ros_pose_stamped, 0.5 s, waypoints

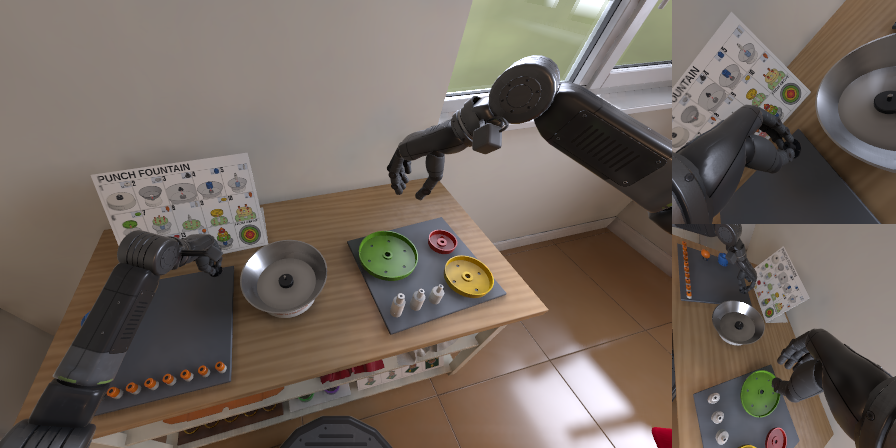R 475 -140 1133, 0 0 -100, 50 87 0, 23, tips 15 28 124, 21 65 125, 4 66 125, -12 66 121, -27 68 109. L 477 317 879, 0 0 -100, -100 1 0, 5, tips 16 -37 124, 24 -58 125, 6 -56 125, -10 -43 56, -22 -42 51. Base. Head 0 46. Camera 74 0 1457, 69 0 -72, 0 -100 0
right_pose: {position: {x: 0.4752, y: -0.1396, z: 1.1327}, orientation: {x: -0.257, y: -0.966, z: -0.002, w: 0.000}}
right_gripper: {position: 0.0225}
right_thumb: {thumb_x: 0.0151, thumb_y: 0.0280, thumb_z: 0.1243}
right_index: {index_x: 0.0210, index_y: 0.0655, index_z: 0.1253}
right_middle: {middle_x: 0.0038, middle_y: 0.0655, middle_z: 0.1253}
right_ring: {ring_x: -0.0122, ring_y: 0.0661, ring_z: 0.1212}
right_little: {little_x: -0.0275, little_y: 0.0678, little_z: 0.1088}
left_pose: {position: {x: 0.4772, y: 0.3169, z: 0.8785}, orientation: {x: -0.705, y: 0.709, z: 0.000, w: 0.002}}
left_gripper: {position: 0.0052}
left_thumb: {thumb_x: 0.0155, thumb_y: -0.0366, thumb_z: 0.1240}
left_index: {index_x: 0.0240, index_y: -0.0580, index_z: 0.1251}
left_middle: {middle_x: 0.0056, middle_y: -0.0556, middle_z: 0.1248}
left_ring: {ring_x: -0.0100, ring_y: -0.0432, ring_z: 0.0557}
left_little: {little_x: -0.0220, little_y: -0.0419, little_z: 0.0509}
base: {forward: 0.0000, left: 0.0000, turn_left: 0.000}
head: {pan: 0.001, tilt: 0.800}

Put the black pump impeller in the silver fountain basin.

right_pose: {position: {x: 0.4755, y: -0.1405, z: 1.1324}, orientation: {x: -0.257, y: -0.966, z: -0.002, w: 0.000}}
right_gripper: {position: 0.0224}
right_index: {index_x: 0.0212, index_y: 0.0652, index_z: 0.1258}
right_middle: {middle_x: 0.0037, middle_y: 0.0655, middle_z: 0.1253}
right_ring: {ring_x: -0.0122, ring_y: 0.0661, ring_z: 0.1213}
right_little: {little_x: -0.0276, little_y: 0.0678, little_z: 0.1088}
left_pose: {position: {x: 0.4897, y: 0.1587, z: 0.8849}, orientation: {x: -0.702, y: 0.712, z: 0.000, w: 0.001}}
left_gripper: {position: 0.0000}
left_thumb: {thumb_x: 0.0164, thumb_y: -0.0492, thumb_z: 0.1199}
left_index: {index_x: 0.0228, index_y: -0.0508, index_z: 0.1233}
left_middle: {middle_x: 0.0063, middle_y: -0.0503, middle_z: 0.1230}
left_ring: {ring_x: -0.0102, ring_y: -0.0435, ring_z: 0.0555}
left_little: {little_x: -0.0216, little_y: -0.0419, little_z: 0.0509}
